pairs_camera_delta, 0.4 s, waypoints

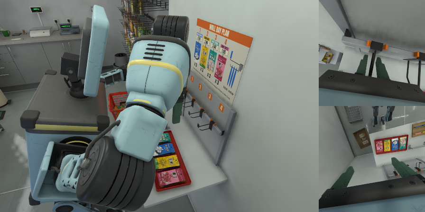R 28 1 506, 0 80 60, -30 -57 77, 110. L 153 -63 1151, 52 58 63, 30 57 -76, 24. Base. Camera 1674, 0 -80 -59

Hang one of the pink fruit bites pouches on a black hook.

R: position x=+0 y=+0 z=+5 rotation rx=+0.7 ry=-0.1 rz=+0.5 | L: position x=-80 y=+6 z=-27 rotation rx=+0.0 ry=-0.2 rz=+0.3 | base forward=+0 left=+0 turn_left=+0.0
